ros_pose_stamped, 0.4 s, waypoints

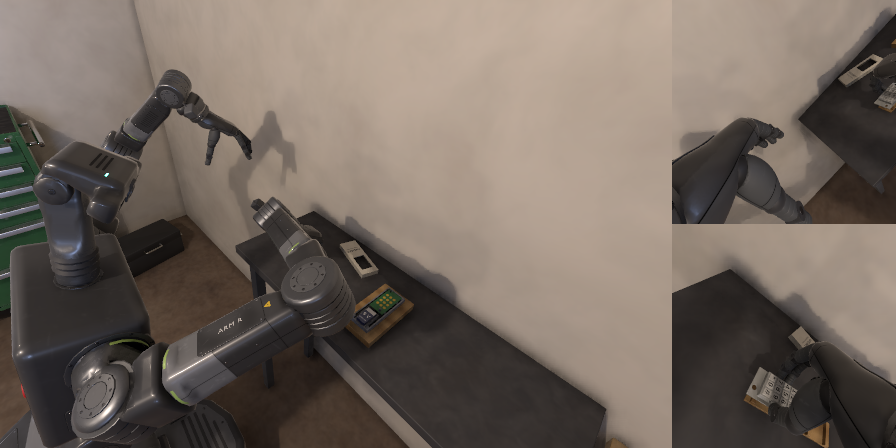R 544 0 911, 0 0 -100, 100 8 0, 31, tips 15 24 124, 23 70 125, 7 70 125, -9 41 57, -21 41 52. L 472 285 1122, 0 0 -100, -99 17 0, 96, tips 15 12 123, 21 -106 124, 4 -106 125, -13 -107 122, -28 -104 102. Base. Camera 142 -584 1540, 54 61 -58, 78 -63 6
right_pose: {position: {x: 0.5443, y: -0.0005, z: 0.9105}, orientation: {x: 0.679, y: 0.734, z: 0.003, w: 0.001}}
right_gripper: {position: 0.0307}
right_thumb: {thumb_x: 0.0150, thumb_y: 0.0242, thumb_z: 0.1241}
right_index: {index_x: 0.0234, index_y: 0.0695, index_z: 0.1251}
right_middle: {middle_x: 0.0065, middle_y: 0.0703, middle_z: 0.1251}
right_ring: {ring_x: -0.0094, ring_y: 0.0407, ring_z: 0.0574}
right_little: {little_x: -0.0214, little_y: 0.0408, little_z: 0.0521}
left_pose: {position: {x: 0.4718, y: 0.2851, z: 1.1217}, orientation: {x: 0.643, y: -0.766, z: 0.001, w: 0.000}}
left_gripper: {position: 0.0960}
left_thumb: {thumb_x: 0.0150, thumb_y: 0.0120, thumb_z: 0.1231}
left_index: {index_x: 0.0211, index_y: -0.1057, index_z: 0.1242}
left_middle: {middle_x: 0.0040, middle_y: -0.1062, middle_z: 0.1253}
left_ring: {ring_x: -0.0125, ring_y: -0.1069, ring_z: 0.1215}
left_little: {little_x: -0.0281, little_y: -0.1044, little_z: 0.1022}
base: {forward: 0.0000, left: 0.0000, turn_left: 0.000}

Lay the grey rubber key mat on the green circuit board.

right_pose: {position: {x: 0.5443, y: -0.0013, z: 0.9138}, orientation: {x: 0.676, y: 0.737, z: 0.002, w: 0.001}}
right_gripper: {position: 0.0158}
right_thumb: {thumb_x: 0.0160, thumb_y: 0.0358, thumb_z: 0.1215}
right_index: {index_x: 0.0226, index_y: 0.0636, index_z: 0.1237}
right_middle: {middle_x: 0.0064, middle_y: 0.0658, middle_z: 0.1235}
right_ring: {ring_x: -0.0103, ring_y: 0.0420, ring_z: 0.0562}
right_little: {little_x: -0.0212, little_y: 0.0413, little_z: 0.0515}
left_pose: {position: {x: 0.4719, y: 0.2853, z: 1.1216}, orientation: {x: 0.643, y: -0.765, z: 0.001, w: 0.000}}
base: {forward: -0.0002, left: 0.0000, turn_left: 0.000}
